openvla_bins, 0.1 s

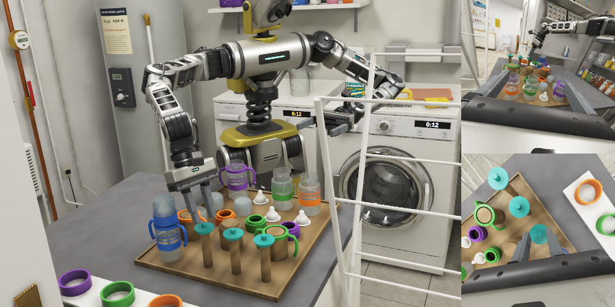R -61 140 1087, 28 96 7, -79 27 -55, 31. L 256 -72 1429, -70 31 -64, -70 -20 68, 110. Base. Camera 655, -8 -93 -36

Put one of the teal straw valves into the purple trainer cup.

128 131 129 128 128 128 73 128 128 128 128 128 128 255 128 128 128
